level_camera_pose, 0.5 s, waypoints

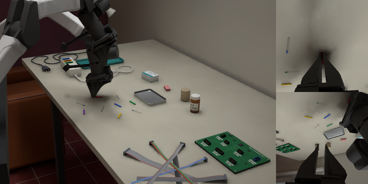R -121 483 1369, 51 85 9, 0 -10 99, 16. L -181 667 1489, 17 99 -1, 14 -2 99, 5. Camera 680, 0 40 92, 100 -1 0
R470621592551585509500490599016 L455667622517599499514498599005

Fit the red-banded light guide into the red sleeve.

L455667624517598501514496599020
